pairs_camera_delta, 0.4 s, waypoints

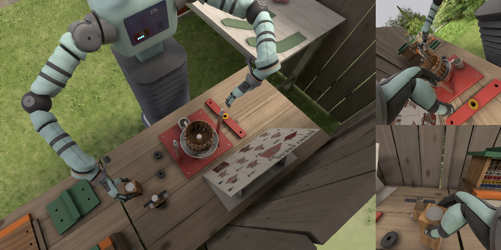R -236 260 826, 66 16 73, 27 86 -43, 43, tips 12 9 104, 17 64 105, 3 65 105. L 200 -111 871, -2 35 94, 78 -58 23, 58, tips 12 -4 105, 18 -75 105, 3 -75 105. Base. Camera 966, -5 -43 -90

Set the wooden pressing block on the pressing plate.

R: position x=+74 y=-69 z=-105 rotation rx=-0.1 ry=-1.1 rz=-2.1 grip=-15 thumb thumb_x=+3 thumb_y=+22 thumb_z=-4 index index_x=+0 index_y=-14 index_z=-3 middle middle_x=+0 middle_y=-8 middle_z=-2 | L: position x=+0 y=+0 z=+0 rotation rx=-0.1 ry=+0.0 rz=+0.0 grip=-1 thumb thumb_x=+0 thumb_y=+0 thumb_z=+0 index index_x=+0 index_y=+0 index_z=+0 middle middle_x=+0 middle_y=+0 middle_z=+0 | base forward=+0 left=+0 turn_left=+0.0
